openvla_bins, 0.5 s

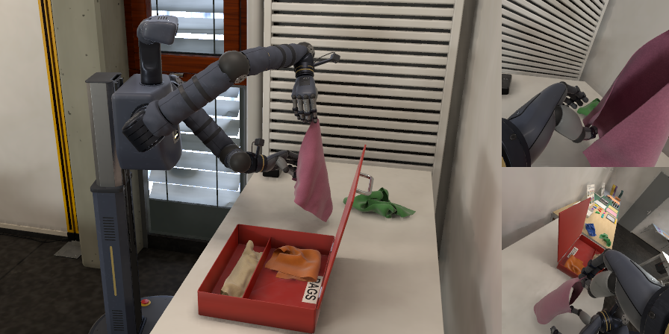R 198 -154 1864, 15 94 30, -17 32 -93, 0, tips 13 48 120, 21 53 125, 4 54 124, -13 51 122, -28 52 110. L 178 11 1999, 87 50 -6, -38 57 -73, 54, tips 15 -13 124, 21 -81 126, 4 -81 125, -12 -82 122, -28 -84 109. Base. Camera 1747, 0 -93 -38

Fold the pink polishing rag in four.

128 128 128 128 128 128 0 128 128 128 128 128 128 128 128 128 128 128 128 128 128 128 125 133 121 128 128 128 31 128 116 128 128 144 128 128 144 128 128 144 128 128 144 128 128 128 128
